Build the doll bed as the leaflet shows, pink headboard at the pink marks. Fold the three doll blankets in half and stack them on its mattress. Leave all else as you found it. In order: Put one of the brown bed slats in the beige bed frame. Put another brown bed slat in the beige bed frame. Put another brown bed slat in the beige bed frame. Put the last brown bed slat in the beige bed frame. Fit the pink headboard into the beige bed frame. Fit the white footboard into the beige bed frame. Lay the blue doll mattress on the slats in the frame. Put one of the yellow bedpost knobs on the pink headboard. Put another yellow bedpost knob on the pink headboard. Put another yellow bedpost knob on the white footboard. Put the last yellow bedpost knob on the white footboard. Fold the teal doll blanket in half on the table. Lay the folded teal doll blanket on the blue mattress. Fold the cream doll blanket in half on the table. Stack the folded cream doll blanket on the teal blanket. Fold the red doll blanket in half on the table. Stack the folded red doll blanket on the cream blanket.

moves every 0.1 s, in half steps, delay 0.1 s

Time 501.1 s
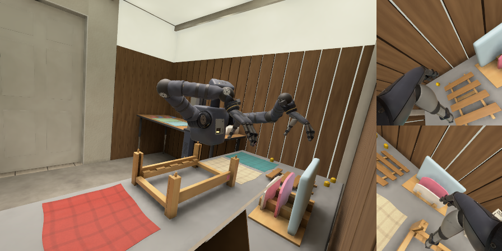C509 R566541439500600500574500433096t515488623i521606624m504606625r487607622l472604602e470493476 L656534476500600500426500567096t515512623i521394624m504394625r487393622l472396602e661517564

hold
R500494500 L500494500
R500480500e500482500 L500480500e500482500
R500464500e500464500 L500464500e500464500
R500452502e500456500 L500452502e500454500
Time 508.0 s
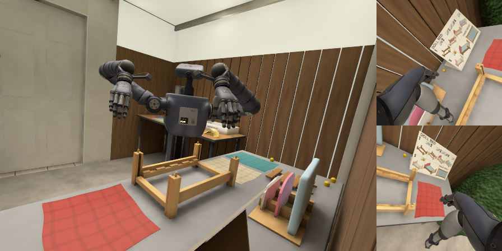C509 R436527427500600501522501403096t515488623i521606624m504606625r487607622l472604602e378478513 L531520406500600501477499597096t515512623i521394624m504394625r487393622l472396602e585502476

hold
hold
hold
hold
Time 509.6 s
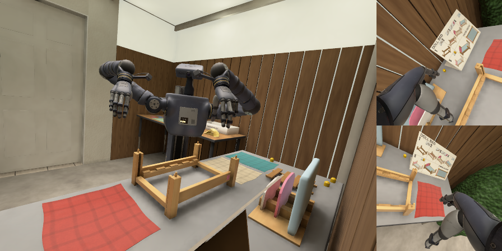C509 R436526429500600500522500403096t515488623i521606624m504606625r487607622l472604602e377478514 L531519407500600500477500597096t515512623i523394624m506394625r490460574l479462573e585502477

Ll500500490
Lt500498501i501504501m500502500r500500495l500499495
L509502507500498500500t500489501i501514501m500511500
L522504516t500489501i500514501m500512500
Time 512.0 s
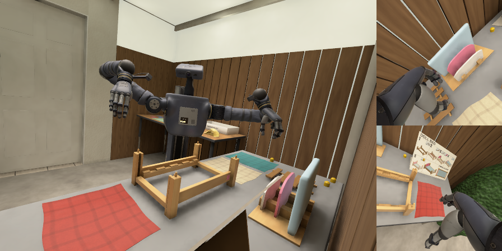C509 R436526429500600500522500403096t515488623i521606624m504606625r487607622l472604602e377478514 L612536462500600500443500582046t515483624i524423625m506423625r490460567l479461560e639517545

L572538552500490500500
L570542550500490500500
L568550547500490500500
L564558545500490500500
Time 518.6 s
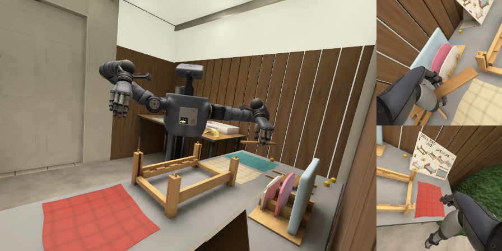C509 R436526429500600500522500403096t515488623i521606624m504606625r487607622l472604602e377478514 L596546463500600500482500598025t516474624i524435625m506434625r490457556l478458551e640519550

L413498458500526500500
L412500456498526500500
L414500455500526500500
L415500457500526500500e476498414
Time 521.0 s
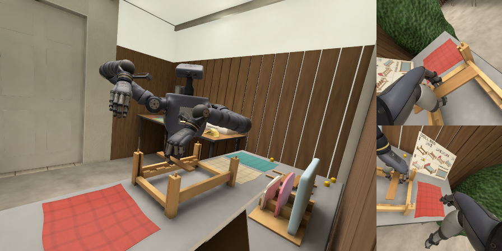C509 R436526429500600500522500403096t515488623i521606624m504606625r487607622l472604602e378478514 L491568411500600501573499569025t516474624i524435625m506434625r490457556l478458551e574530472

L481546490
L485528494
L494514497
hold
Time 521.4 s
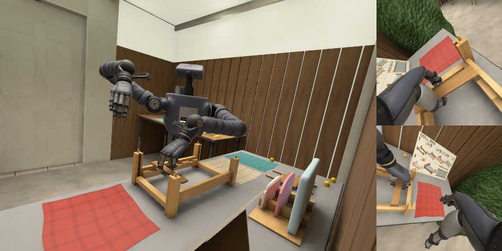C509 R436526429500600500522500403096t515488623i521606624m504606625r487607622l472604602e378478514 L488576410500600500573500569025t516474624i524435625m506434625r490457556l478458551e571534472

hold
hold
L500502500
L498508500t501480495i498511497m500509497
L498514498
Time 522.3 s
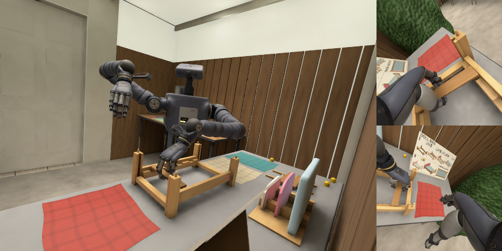C509 R436526429500600500522500403096t515488623i521606624m504606625r487607622l472604602e377478514 L488581409500600500573500569025t516474624i524435625m507434625r490457556l478458551e570537472

L500518500
L500512500e500500500
L500506500
hold
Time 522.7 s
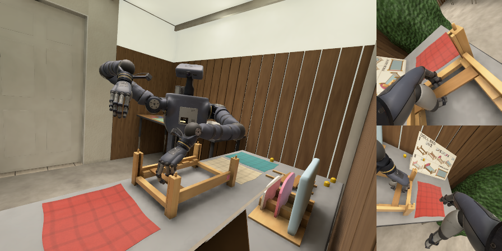C509 R436526429500600500522500403096t515488623i521606624m504606625r487607622l472604602e377478514 L488584409500600500573500569025t516474624i524435625m507434625r490457556l478458551e570537472

hold
L500500500t501490498i499506499m500505499
Lt499500500i500501500m500501500
L500500500t500501500i500499500m500499500
Lt500502500i500497500m500497500
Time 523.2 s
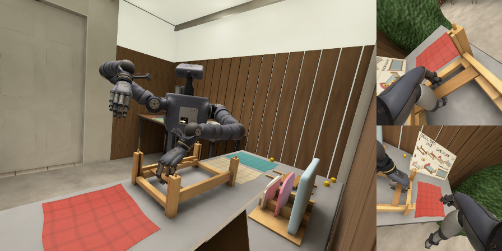C509 R436526429500600500522500403096t515488623i521606624m504606625r487607622l472604602e377478514 L488584409500600500573500569028t515476625i524434626m507434626r490457556l478458551e570537472

Lt500503500i500496500m500496500
Lt500507500i500491500m500492500r500501502l500501501
Li500491500m500491500r500503503l501503503
Lr500501505l500501504
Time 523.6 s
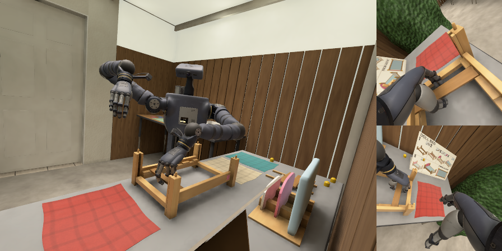C509 R436526429500600500522500403096t515488623i521606624m504606625r487607622l472604602e377478514 L488584409500600500573500569042t515482625i524425626m507426626r490458557l478459552e570537472

Lr500501503l500501503
Lr500499505l501501506
Lr500501505
Lr500501505
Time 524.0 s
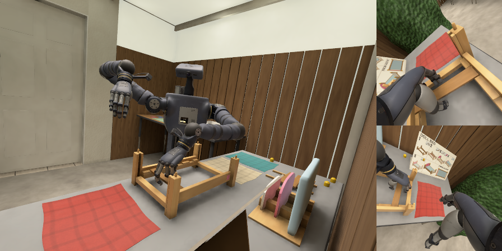C509 R436526429500600500522500403096t515488623i521606624m504606625r487607622l472604602e377478514 L488584409500600500573500569047t515484625i524423626m507422626r490459564l479461558e570537472

Lr500500502
Lr500500501
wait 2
L500488500
L500474500
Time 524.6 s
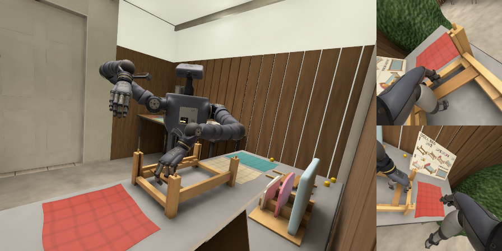C509 R436526429500600500522500403096t515488623i521606624m504606625r487607622l472604602e377478514 L488584409500600500573500569047t515484625i524423626m507422626r490460566l479461559e570537472

L500460500
L502448500
L502432500
L502422502
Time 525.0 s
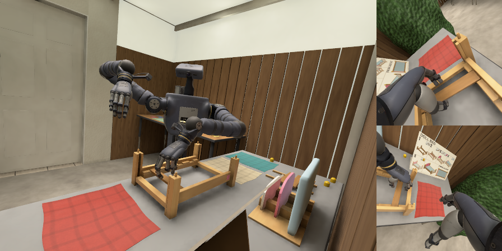C509 R436526429500600500522500403096t515488623i521606624m504606625r487607622l472604602e377478514 L488574409500600500573500569047t515484625i524423626m507422626r490460566l479461559e570532471

L509414507500498500500e507450495
L522412514500494500500e522448499
L545426523500488500500e545460507
L564446533500484500500e566472515
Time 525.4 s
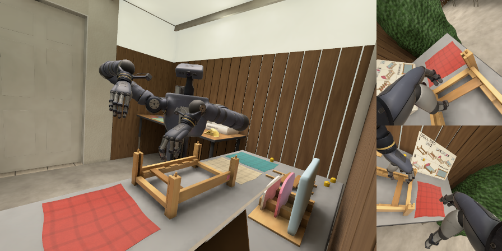C509 R435526429500600500522500403096t515488623i521606624m504606625r487607622l472604602e377478514 L491555411500600500570500571047t515484625i524423626m507422626r490460566l479461559e576522472

L579468537500480500500e577486521
L585486541502478500500e584494531
L586496545502478500500e583498535
L586498545502478500500e579500539
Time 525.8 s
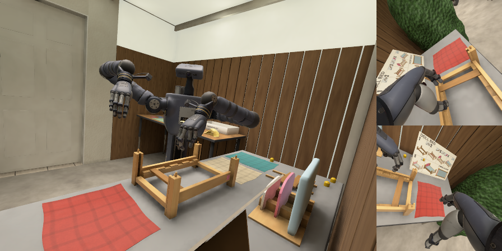C509 R436526429500600500522500403096t515488623i521606624m504606625r487607622l472604602e377478514 L508549420500600499559501581047t515484625i524423626m507422626r490460566l479461559e594520478

L586500545502476500500e573500542
L586500545502476500500e572502546
L588500544502478500500e570500552
L588500544502478500500
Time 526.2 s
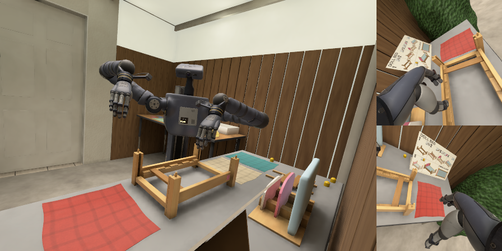C509 R436526429500600500522500403096t515488623i521606624m504606625r487607622l472604602e377478514 L527549430500600500543501590047t515484625i524423626m507422626r490460566l479461559e610520489

L586500545502476500500
L586500545502476498500
L585500543500478498500
L585500543500478500500
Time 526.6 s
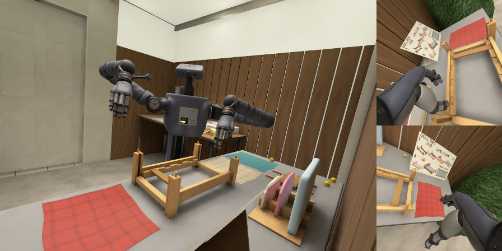C509 R436526429500600500522500403096t515488623i521606624m504606625r487607622l472604602e378478514 L546549439500600500527500596047t515484625i524423626m507422626r490460566l479461559e623520502

L586498545502476500500e549494577
L586498545502476500500
L585498543502478500500
L586500545502478500500
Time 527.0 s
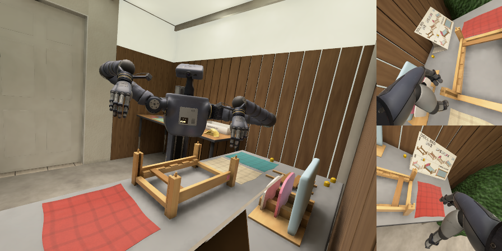C509 R436526429500600500522500403096t515488623i521606624m504606625r487607622l472604602e377478514 L564548449500600499509501600047t515484625i524423626m507422626r490460566l479461559e633520520

L586500545500478500500
L585500543500478500500
L585500541502476500500
L585504539502476500500
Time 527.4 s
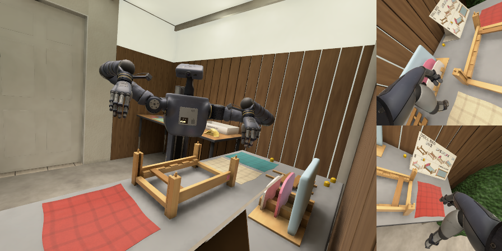C509 R436526429500600500522500403096t515488623i521606624m504606625r487607622l472604602e377478514 L583548459499600499492501600047t515484625i524423626m507422626r490460566l479461559e639520540

L587508536502476498500
L589508536500476498500
L590512534500476500500
L590516530500474500500
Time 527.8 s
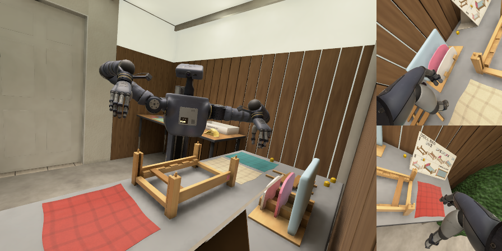C509 R436526429500600500522500403096t515488623i521606624m504606625r487607622l472604602e377478514 L603550467500600500474500597047t515484625i524423626m507422626r490460566l479461559e639520559

L590522526500474500500
L589526522500474500500
L591530518502474498500
L588534514502474498500
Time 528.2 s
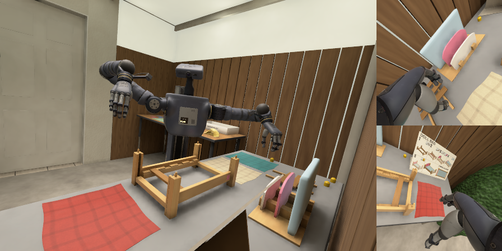C509 R436526429500600500522500403096t515488623i521606624m504606625r487607622l472604602e378478514 L622555472499600500456500590047t515484625i524423626m507422626r490460566l479461559e638518571

L588538510500474500500
L586540508498474500500
L581546507500476498500
L575554505500476498500
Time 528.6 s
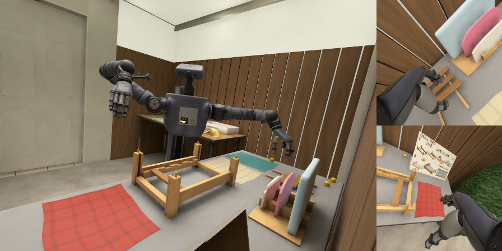C509 R436526429500600500522500403096t515488623i521606624m504606625r487607622l472604602e378478514 L641563474499600500439500579047t515484625i524423626m507422626r490460566l479461559e637517575

L559568505500482500500
L541580503500488500500
L520582502
L506574499500498498500
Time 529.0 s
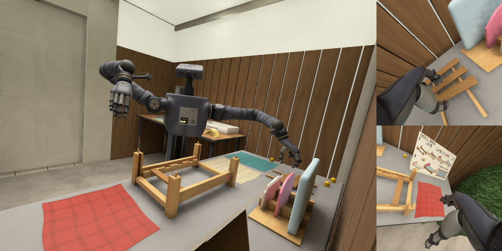C509 R436526429500600500522500403096t515488623i521606624m504606625r487607622l472604602e377478514 L653579476499600500430499571047t515484625i524423626m507422626r490460566l479461559e637518573

L500562500
L498548500
L498534500
L500522500
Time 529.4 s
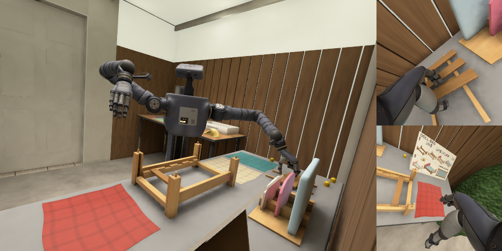C509 R436526429500600500522500403096t515488623i521606624m504606625r487607622l472604602e378478514 L653592475500600500430500571047t515484625i524423626m507422626r490460566l479461559e638520570

hold
L500506502
Lm499500500
hold
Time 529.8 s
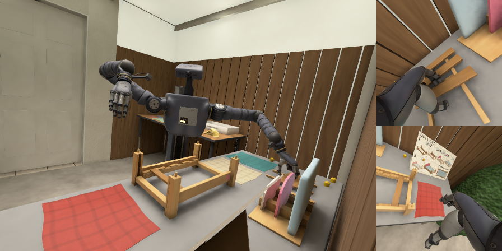C509 R435526429500600500522500403096t515488623i521606624m504606625r487607622l472604602e378478514 L653593475501600500430501571047t515484625i524423626m507423625r490460566l479461559e638520570

Lt500495500i500506500m500504500
L502506500m500505500
Lt500494499i500507499
L502506500500502502500t500495499i500507499m500505500
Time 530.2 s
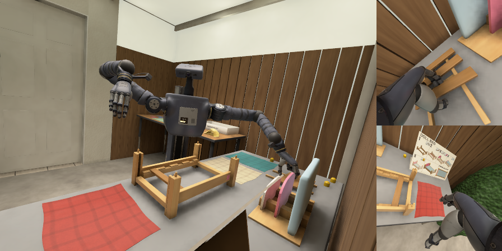C509 R435526429500600500522500403096t515488623i521606624m504606625r487607622l472604602e378478514 L653593475501600499430501571037t515479625i524429626m506427625r490460566l479461559e638520570

L502506498500504502500t500496500i500506500m500504500
L502506498502504502500t500497500m500504500
L502506498502504502500t499497500i500505500m500504500
Lt499502500i500501500m500503501
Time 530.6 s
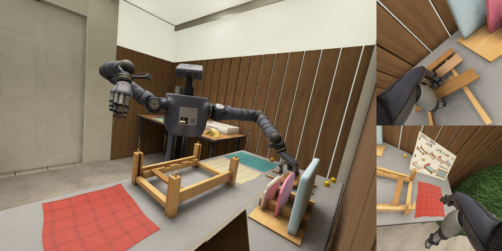C509 R435526429500600500522500403096t515488623i521606624m504606625r487607622l472604602e378478514 L654593475501600499432501573028t515476624i524434626m506433624r490460566l479461559e638520570

L502504498t500499500i499502500m500498501
Lt501492499i499503499m500499500r500500499
Lt501486497i499506498m500501499r500500497l500500498
L500504500502502502500t501484496i499508498m500504499l501500497
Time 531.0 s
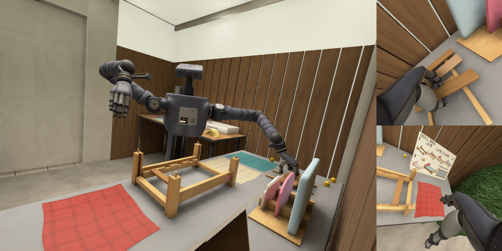C509 R435526429500600500522500403096t515488623i521606624m504606625r487607622l472604602e378478514 L654593475501600499432501574027t515476624i524435626m506434624r490460565l479461559e638520570

Li499508498m500504499r500500497
Li499509498m500505499r500500497l501499497
Lr500500497
Lr500500497l500500498
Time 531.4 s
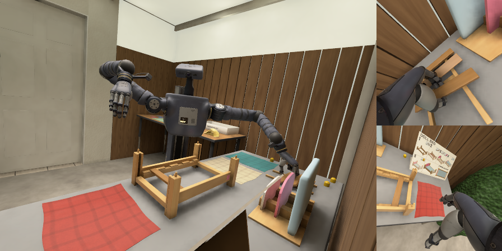C509 R435526429500600500522500403096t515488623i521606624m504606625r487607622l472604602e378478514 L654593475501600500433501574026t515475624i524435626m506434625r490460561l479460555e638520570

Lr500500497l500500498
hold
Lr500499498l500499498
hold
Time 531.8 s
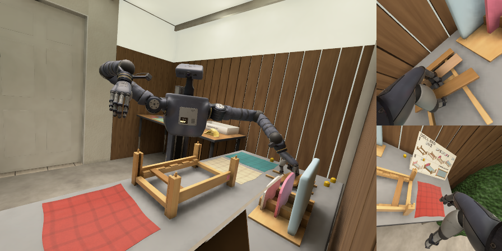C509 R435526429500600500522500403096t515488623i521606624m504606625r487607622l472604602e378478514 L654593475501600500433501574026t515475624i524435626m506434625r490460558l479460553e638520570

hold
L500490500r499499499l500499499
L500472500
L498448498
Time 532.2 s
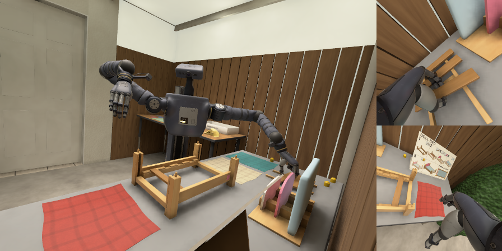C509 R436526429500600500522500403096t515488623i521606624m504606625r487607622l472604602e378478514 L654591475500600500433500574026t515475624i524435626m506434625r490458557l478459551e638519571

L490432499500502502500t502485497m499505498r500499499l500499499
L474422499500506500500
L455420497500512500500
L441426495500518500500
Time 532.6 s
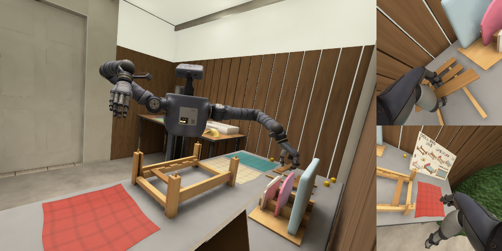C509 R436526429500600500522500403096t515488623i521606624m504606625r487607622l472604602e378478514 L648574474500600500436500577026t515475624i524435626m506434625r490458556l478458551e637517574

L433432494500520500500
L429434494500520502500
L425436493502520502500
L422442489502522500500
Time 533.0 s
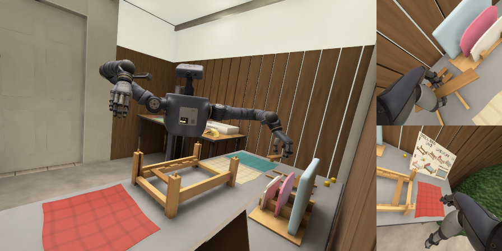C509 R436526429500600500522500403096t515488623i521606624m504606625r487607622l472604602e378478514 L633560473500600500449500586026t515475624i524435626m506434625r490458556l478458551e637517573

L420450485500524500500
L415456482500526502500
L413462476500528502500
L410472472500528500500
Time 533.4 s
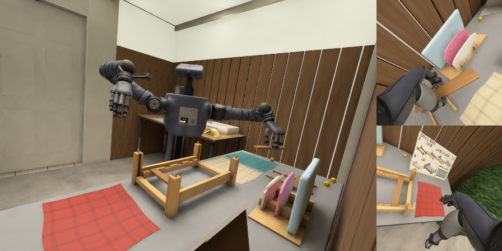C509 R436526429500600500522500403096t515488623i521606624m504606625r487607622l472604602e378478514 L615550469500600500466500594026t515475624i524435626m506434625r490458556l478458551e639519564

L410480470500528500500
L410486466500528502500e503508421
L409490464500528502500e499504418
L411494464500528500500e494504416
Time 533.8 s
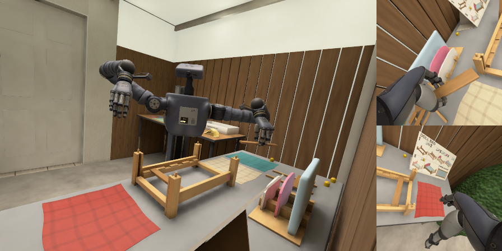C509 R436526429500600500522500403096t515488623i521606624m504606625r487607622l472604602e377478514 L595546462500600500487500599026t515475624i524435626m506434625r490458556l478458551e640521547

L411498462500530500500
L411500460500530500500
L409500462500528500500
L409500462500528502500
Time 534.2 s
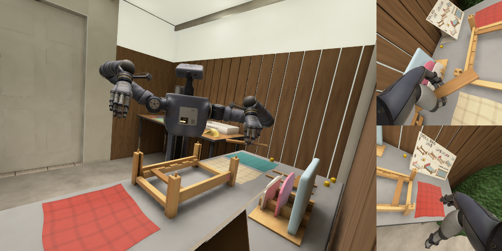C509 R436526429500600500522500403096t515488623i521606624m504606625r487607622l472604602e378478514 L575546453501600501509499600026t515475624i524435626m506434625r490458556l478458551e636523527

L411500462500530502500
L411500462498530500500
L411500462498528500500e459500424
L411500462500528500500e455498427
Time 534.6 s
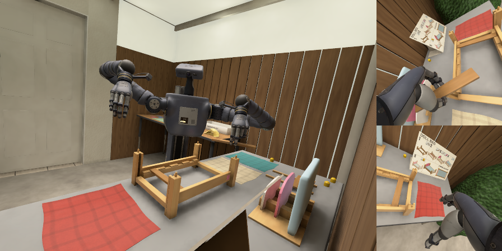C509 R436526429500600500522500403096t515488623i521606624m504606625r487607622l472604602e378478514 L555546445500600500531499595026t515475624i524435626m506434625r490458556l478458551e627525509

L411498462500530500500e447500428
L409498462498530502500e446500434
L409500462498528502500
L411502462500528500500
